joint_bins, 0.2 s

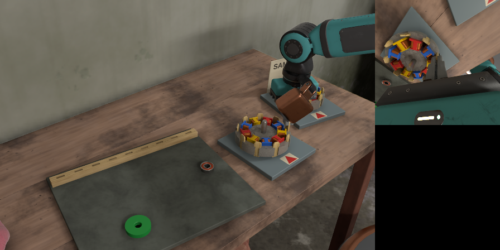R joints 54 -9 122 0 68 -138, 342 -383 80, 0 1 -100, -99 10 0, 3. Camera 855 439 710, -22 -79 -57, -96 27 0

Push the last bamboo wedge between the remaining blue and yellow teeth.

128 128 128 128 128 128 0
